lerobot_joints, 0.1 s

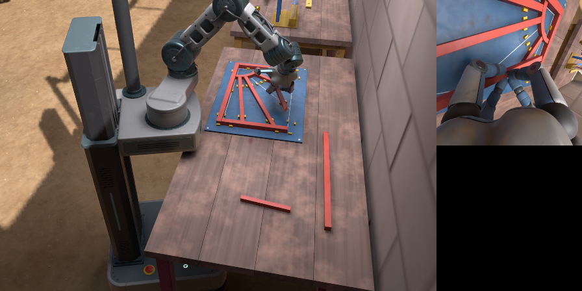R joints -67 93 34 106 -49 44 -34, 494 191 82, 4 58 -81, 74 52 41, 12, tips 0 -21 155, 9 0 151, 0 9 151, -17 0 155. Torso joints 583. Base. Camera 100 -1155 980, 9 74 -66, 99 -12 0
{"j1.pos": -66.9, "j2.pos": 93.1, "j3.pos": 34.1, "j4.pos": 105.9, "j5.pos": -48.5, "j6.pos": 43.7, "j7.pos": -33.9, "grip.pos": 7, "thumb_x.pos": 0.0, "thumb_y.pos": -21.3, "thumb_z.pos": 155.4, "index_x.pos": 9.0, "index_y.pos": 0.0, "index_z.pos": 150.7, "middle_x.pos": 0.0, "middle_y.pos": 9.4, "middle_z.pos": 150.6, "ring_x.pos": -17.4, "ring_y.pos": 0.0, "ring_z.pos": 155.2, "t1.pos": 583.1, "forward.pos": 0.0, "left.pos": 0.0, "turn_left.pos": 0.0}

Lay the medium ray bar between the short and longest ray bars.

{"j1.pos": -65.5, "j2.pos": 88.0, "j3.pos": 36.6, "j4.pos": 102.1, "j5.pos": -50.4, "j6.pos": 47.8, "j7.pos": -36.5, "grip.pos": 0, "thumb_x.pos": 1.0, "thumb_y.pos": -4.3, "thumb_z.pos": 146.4, "index_x.pos": -4.8, "index_y.pos": 0.0, "index_z.pos": 141.5, "middle_x.pos": 0.0, "middle_y.pos": -4.4, "middle_z.pos": 141.4, "ring_x.pos": 5.6, "ring_y.pos": -6.0, "ring_z.pos": 141.1, "t1.pos": 583.1, "forward.pos": 0.0, "left.pos": 0.0, "turn_left.pos": 0.0}
